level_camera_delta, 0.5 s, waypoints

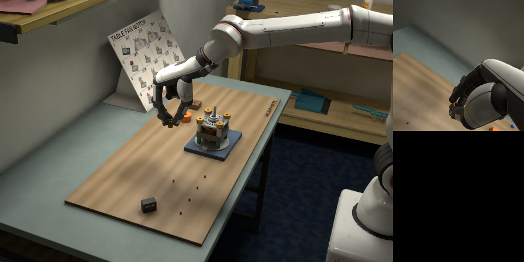R -44 592 1085, -4 100 1, -92 -4 38, 4, tips 21 53 176, 34 78 178, 9 79 178, -14 61 79, -31 59 72. Base. Camera 766, 2 50 86, 100 -4 0

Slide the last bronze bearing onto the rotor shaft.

R628467622501502499496t500509497i500495498m500495498r500500500l501500500 B500500500
